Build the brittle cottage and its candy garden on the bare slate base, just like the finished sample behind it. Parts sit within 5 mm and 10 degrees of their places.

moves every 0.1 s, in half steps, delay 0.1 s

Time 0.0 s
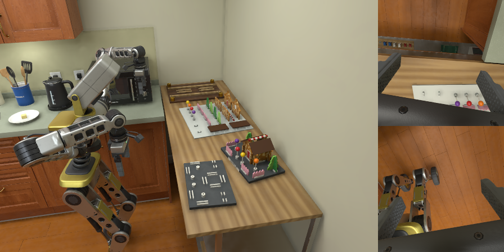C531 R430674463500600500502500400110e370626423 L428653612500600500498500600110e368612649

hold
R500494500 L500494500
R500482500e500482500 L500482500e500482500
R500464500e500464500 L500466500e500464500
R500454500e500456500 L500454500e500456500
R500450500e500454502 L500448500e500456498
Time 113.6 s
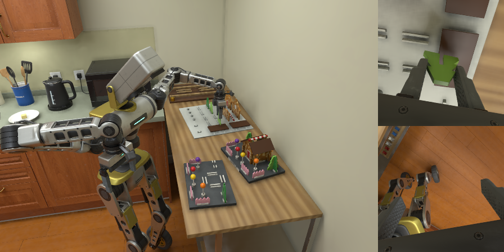C531 R439657422500600500452500413110e368609417 L542708620500600501513501401039e473643640

L495486390498534500500
L493488392500532502500
L495488392500532502500
L495488392500532500500
L493488392498532500500
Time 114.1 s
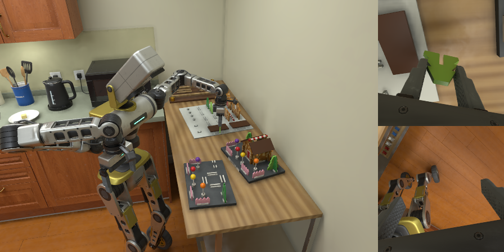C531 R439657422500600500452500413110e368609417 L541704590500600501481501402039e485646636

L493488390498532500500
L495488390500532500500
L495488392500534500500
L495488392500534500500
L495488392500532500500e569512433
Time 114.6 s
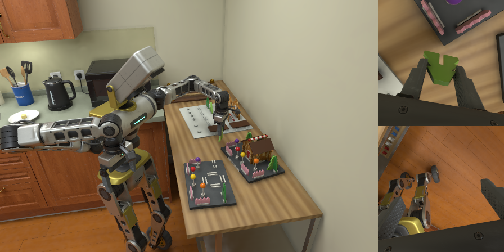C531 R439657422500600500452500413110e368609417 L539701560500600501451501413039e504652623

L495488392498532500500
L493488392498532500500
L493490392500532500500
L495488390500532500500
L495488390500532500500
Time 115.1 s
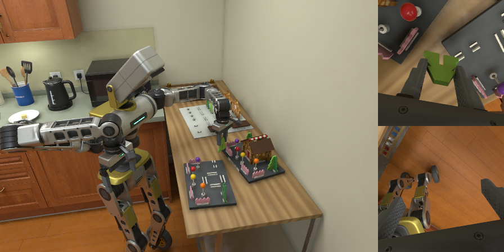C531 R439657422500600500452500413110e368609417 L537697530500600500427501431039e521654599

L495488392500532500500
L493490392500532500500
L493488392498534500500e517490400
L495488392498534500500e509484400
L495488392498532500500
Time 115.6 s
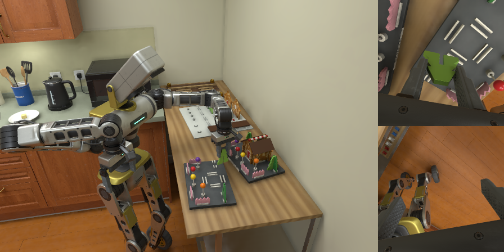C531 R439657422500600500452500413110e368609417 L536694500500600500409500458039e527653570

L493490390500532500500
L493490392500532498500
L495490398498530498500
L497490410498526500500
L497492434498516500500
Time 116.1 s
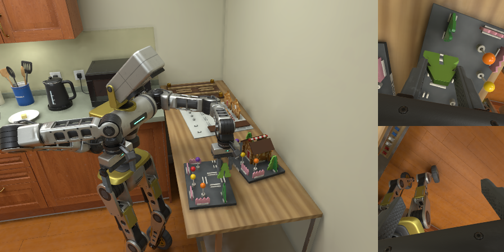C531 R439657422500600500452500413110e368609417 L534691471500600501401500485039e522649541

L497496458498508498500
L500498480
L502500494500500500500
L502500500
hold
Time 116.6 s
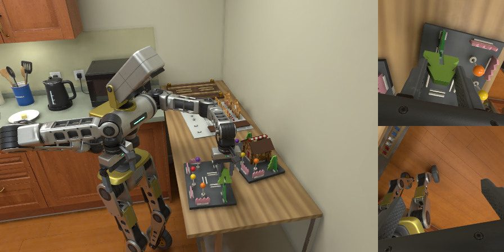C531 R439657422500600500452500413110e368609417 L534691466500600500401500489039e519647535

hold
L500506502
L500512502
L500518502
L500522502
L500534500502498500500
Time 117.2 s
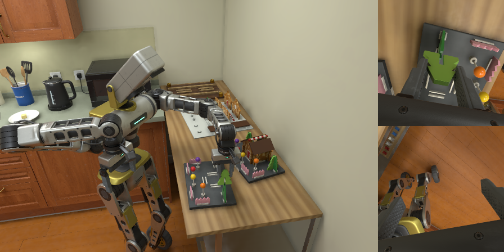C531 R439657422500600500452500413110e368609417 L533694466500600500401500489039e520649536

L500544500
L500548500500500500500
L500548500
L500548500
L500544500
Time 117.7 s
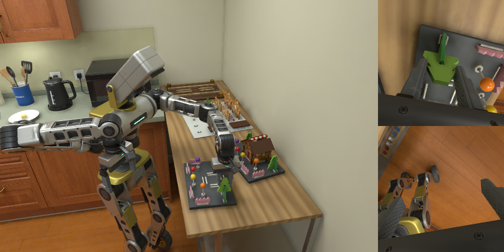C531 R439657422500600500452500413110e368609417 L533706466500600501401500488039e519656536

L500534500
L500520500
L500510500
L500506500
hold
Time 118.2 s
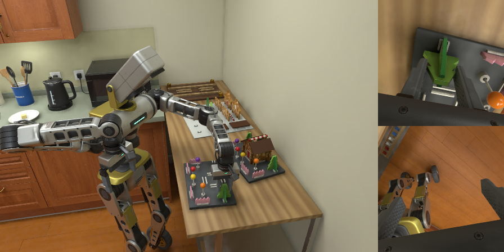C531 R439657422500600500452500413110e368609417 L533713466500600501401500488039e519658536

hold
hold
L500498500500500500514
hold
hold
hold
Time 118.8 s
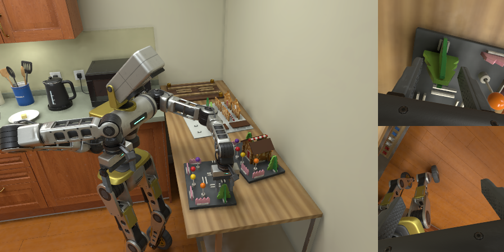C531 R439657422500600500452500413110e368609417 L533713466500600501401500488053e519658536

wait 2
L500488500
L500476506
L500478526
L499486550500496500500
L499492576498490498500
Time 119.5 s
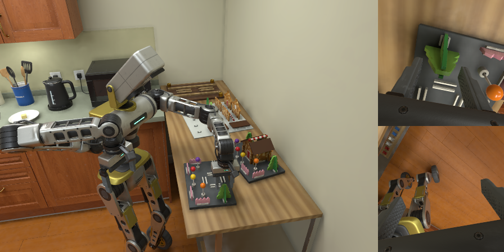C531 R439657422500600500452500413110e368609417 L533709470501600501401501488053e522657542

L497494594498484496500
L497494604496478496500
L497492606496476496500
L497494606496476496500
L497496606498476494500
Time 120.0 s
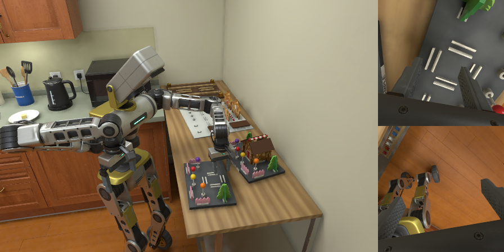C531 R439657422500600500452500413110e368609417 L533707496505600497405504470053e527658573

L499496606498476494500
L499494606498478496500
L499494608496478496500
L497496608496476494500
L497496606498476494500
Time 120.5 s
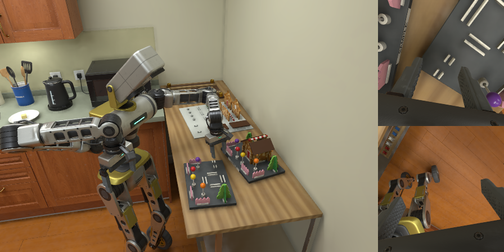C531 R439657422500600500452500413110e368609417 L532705529512599495415508448053e519656603

L499496606498476496500
L499496606496476496500
L497496606496478494500
L499494606496478494500
L499496606498476494500
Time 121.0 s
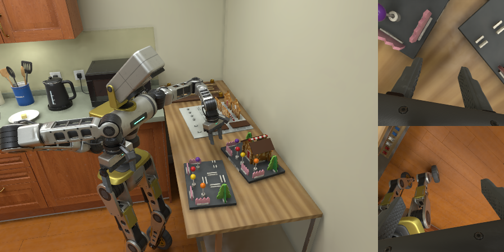C531 R439657422500600500452500413110e368609417 L532704555518598495428510432053e497650629

L499496608498476494500
L497496608496476494500
L497496608496478494500e389476541
L497496606496478496500
L499496606496476496500
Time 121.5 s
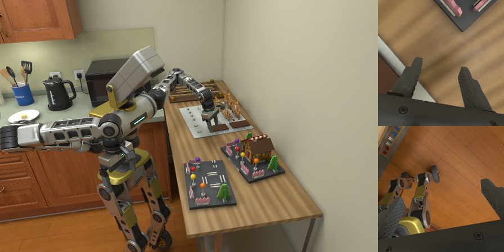C531 R439657422500600500452500413110e368609417 L531703585525597496445510417053e468642642

L499496608498476494500
L499496608498476494500e420490505
L497496608496476494500e426498501
L497498608496478494500e440502497
L497498606496478494500
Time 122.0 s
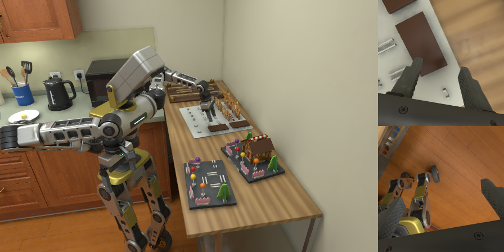C531 R439657422500600500452500413110e368609417 L531702615530595498466509406053e446640643

L499496606496476494500
L499496608498476494500
L499498608498476494500e478512498
L497498608496476494500
L497498608496478494500
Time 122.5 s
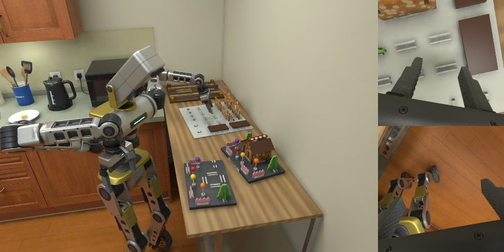C531 R439657422500600500452500413110e368608417 L530701644536593502488507401053e438642642

L497498606498478494500
L499498606498476494500e506518502
L499500608498476494500
L497500608496476494500
L497500606496476494500
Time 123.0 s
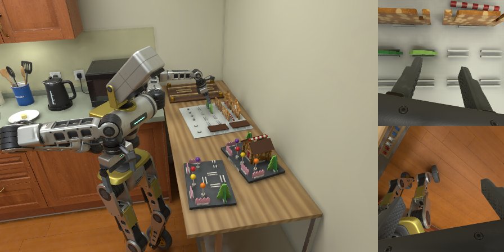C531 R439657422500600500452500413110e368609417 L529701674540591507510503401053e442645643

L497504600498478494500
L499508588500482496500
L501510562500488498500
L500512534
L498508514
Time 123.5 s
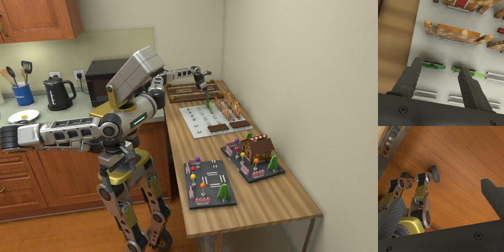C531 R439657422500600500452500413110e368609417 L529703697542590511526499403053e451649644

hold
hold
L502518500
L502534502500498498500e502524500
L500538502
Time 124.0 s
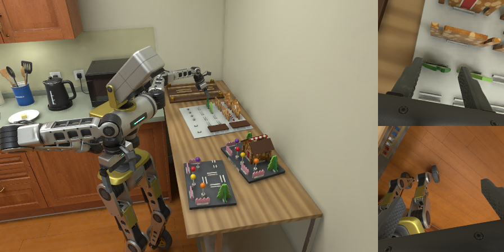C531 R439657422500600500452500413110e368609417 L529706698542590511526500403053e452651644

L498538500500500500500
L500532498
L502524498
L500514500
L498508500
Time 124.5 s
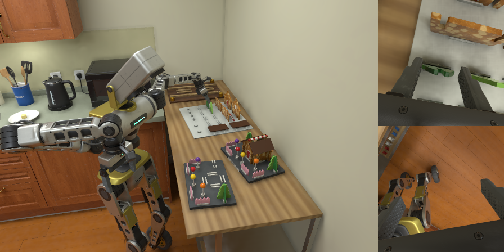C531 R439657422500600500452500413110e368609417 L529715698542590511526500404053e452655643

hold
L500500500
L500500500500500500497
hold
hold
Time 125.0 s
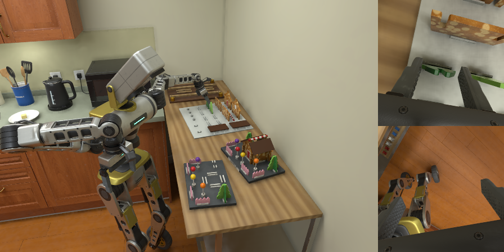C531 R439657422500600500452500413110e368609417 L529715698543590511526500404050e452655643

L500500500500500500497
hold
L500500500500500500497
hold
L500500500500500500497
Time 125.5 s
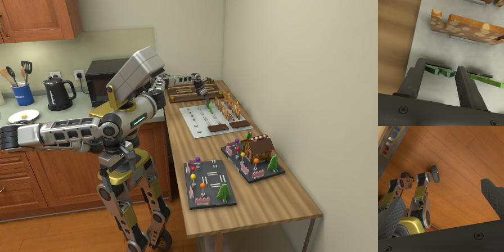C531 R439657422500600500452500413110e368609417 L529715698543590511526500404044e452655643

hold
L500500500500500500497
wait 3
L500500500500500500497
hold
hold
L500482500
L502460500
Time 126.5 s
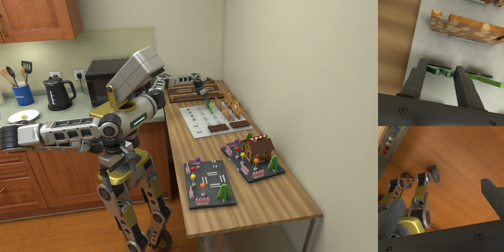C531 R439657422500600500452500413110e368609417 L529715698543590511526500404039e452654643

L506434496
L512416490
L520412470500502500500
L529420444e486472498
L531440422500502500500e482476498
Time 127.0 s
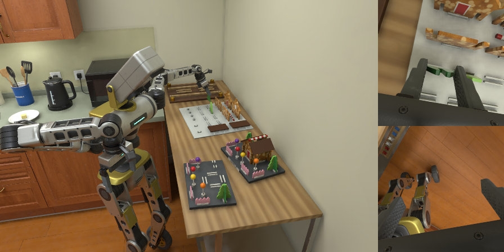C531 R439657422500600500452500413110e368609417 L532695693543590511526500403039e450645643

L529460408500504500500e482476498
L525476398
L521484396
L517492394498504500500
L515498392e492492498
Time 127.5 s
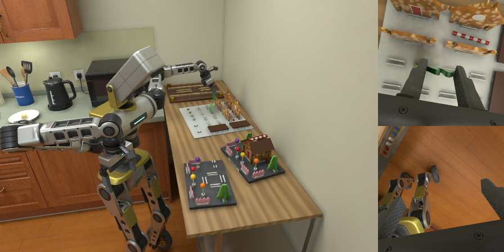C531 R439657422500600500452500413110e368609417 L539686666543590511524500403039e445638642

L513502390e500496500
L513504390500504498500
L509506390
L507510392498502500500
L505512392498502502500
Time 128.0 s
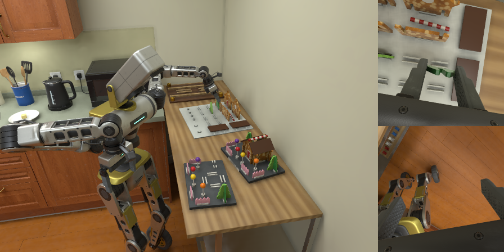C531 R439657422500600500452500413110e368609417 L542687633544590509521500402039e448636642

L503512392498504502500e538504502
L501512392500504500500e542506501
L501514392e554508499
L501516392498502500500e564512497
L499516392498504500500e572516493
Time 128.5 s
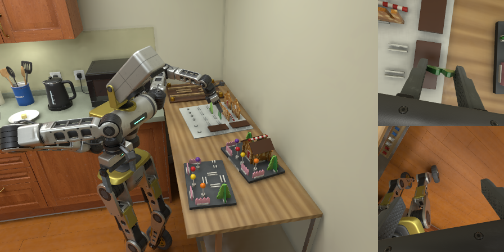C531 R439657422500600500452500413110e368609417 L543691606543590508518500402039e461638642

L497516392e582518487
L495518392500502500500e592530481
L493520392500502500500
L493520394500504500500
L489520394
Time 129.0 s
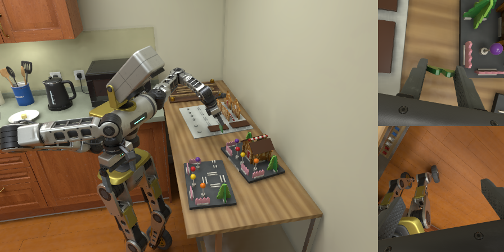C531 R439657422500600500452500413110e368609417 L541695576544590507515500401039e487646635

L487520394498502500500
L485522394498504500500
L483522394500504500500
L481522394
L477524396500502500500
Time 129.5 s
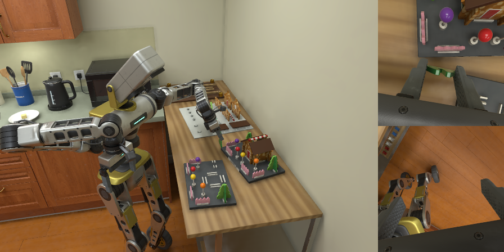C531 R439657422500600500452500413110e368609417 L537701547544590505513500401039e512660613

L471524404500504500500e553532401
L467522418
L469518444e523512438
L476516468e514498464
L488508488
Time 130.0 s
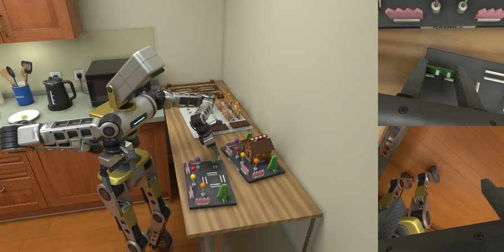C531 R439657422500600500452500413110e368609417 L530707526544590505511500401039e522665592

L496502496
hold
hold
L498506502
L498512502498500502500
L498516500
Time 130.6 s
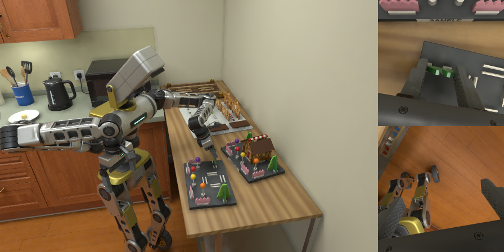C531 R439657422500600500452500413110e368609417 L528709525544590504511500401039e522665592

L500518500
L500516500
L500512500
L500506500
hold
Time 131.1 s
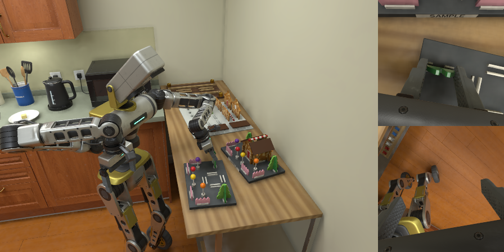C531 R439657422500600500452500413110e368609417 L528713525543590504511499401039e521667593

hold
L500500500500500500514
hold
hold
hold
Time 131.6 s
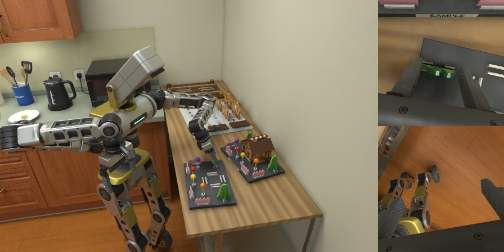C531 R439657422500600500452500413110e368609417 L528713525543590504511499401053e521667593

hold
hold
hold
hold
hold
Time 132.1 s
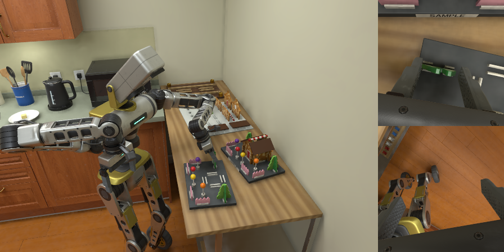C531 R439657422500600500452500413110e368609417 L528713525543590504511499401053e521667593

hold
hold
hold
hold
L500484500
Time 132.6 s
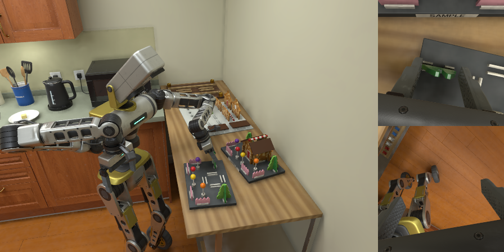C531 R439657422500600500452500413110e368609417 L528713525543590504511499401053e521667593

L500466502
L502448512
L506438526500500502500e500452528
L511446554500498506500e485446560
L511460582500498508500e463458590
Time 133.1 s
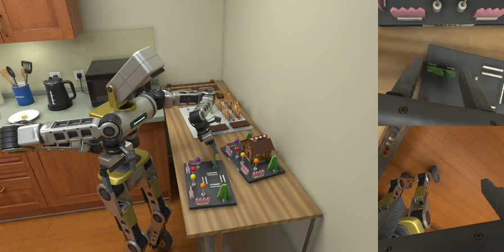C531 R439657422500600500452500413110e368609417 L530698534541591504512499401053e520658600

L509476598498496510500e441470609
L509486602498496510500e427474605
L509492602498496508500
L507498604498498508500
L505498606500498510500
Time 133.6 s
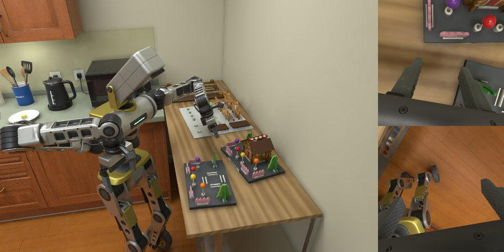C531 R439657422500600500452500413110e368609417 L532696559534594503514498401053e499650628

L505500606500496510500
L505502606500496508500
L505504606498496508500
L505504604498496508500
L505506604500496508500
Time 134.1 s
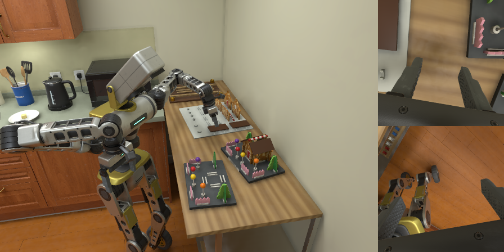C531 R439657422500600500452500413110e368609417 L533696588526597503518498402053e472643641

L503508604500498510500
L503508604498498510500
L503506604498498508500
L503508606500496508500
L503508604500496508500
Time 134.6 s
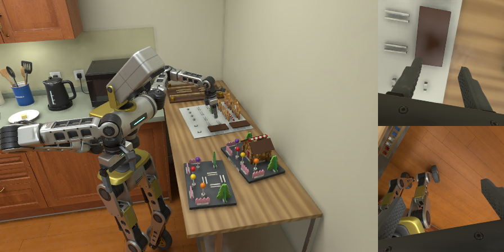C531 R439657422500600500452500413110e368609417 L534698617517598502521498402053e458639643

L501508604500498510500
L501510604500498510500e494506502
L501510604500496508500
L501510604500498508500
L499510604500498508500
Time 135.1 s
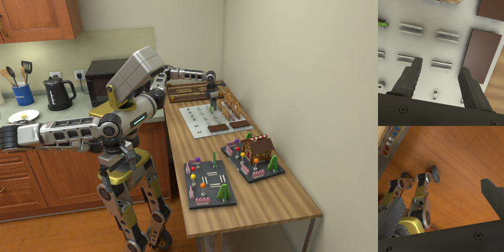C531 R439657422500600500452500413110e368609417 L534701646508600501523499403053e458640643

L499510602498496508500
L499510602498496508500e540516497
L497510598500498508500
L495508586502498506500
L495506562502498504500
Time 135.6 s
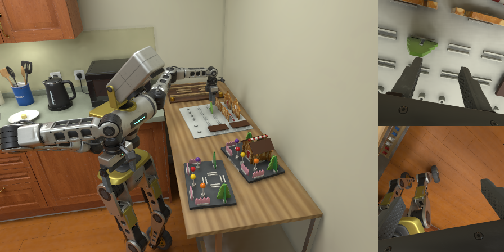C531 R439657422500600500452500413110e368609417 L533704673501600499526499403053e468643642

L497504540
L498502520
hold
hold
L498516500
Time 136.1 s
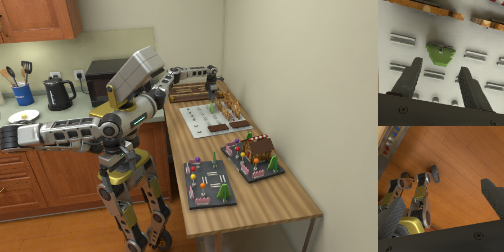C531 R439657422500600500452500413110e368609417 L533704678500600500526500403053e471643641

L498534500
L500540500
L502538500
L500532500
L500524500
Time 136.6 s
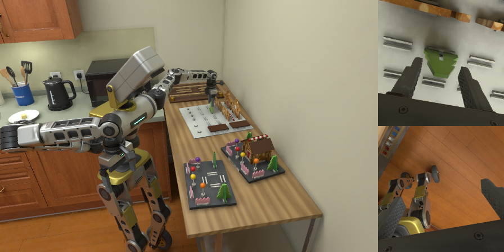C531 R439657422500600500452500413110e368609417 L533714678500600500526500403053e472645641

L500514500
L500508500
hold
hold
L500500500500500500497
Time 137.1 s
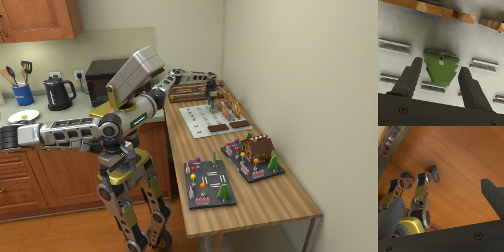C531 R439657422500600500452500413110e368609417 L533716678500600500526500403053e473645641

hold
L500500500500500500497
hold
L500498500500500500497
hold
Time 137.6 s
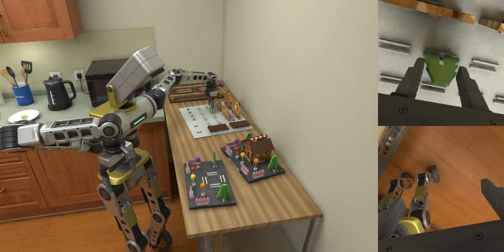C531 R439657422500600500452500413110e368609417 L533716678500600500526500403044e473645641

L500500500500500502497
hold
L500502500500500500497
L500502500
hold
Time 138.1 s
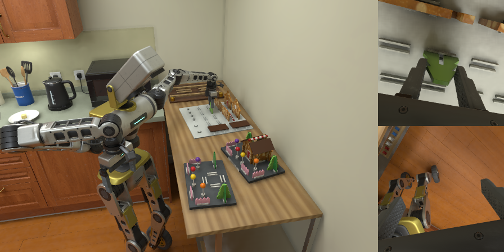C531 R439657422500600500452500413110e368609417 L533716678500600500526500403040e473645641

hold
L500486500500500500497
L500472498
L500470486
L500476468500502500500
L497482442500510500500e464494508
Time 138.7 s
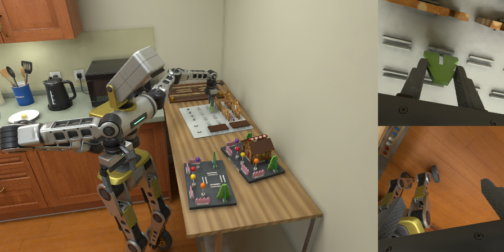C531 R439657422500600500452500413110e368609417 L533711676500600500526500403039e470643641

L497484420500520500500
L497484404500528500500
L495486398498534500500
L495486396498536500500
L497486396498536500500e486500502
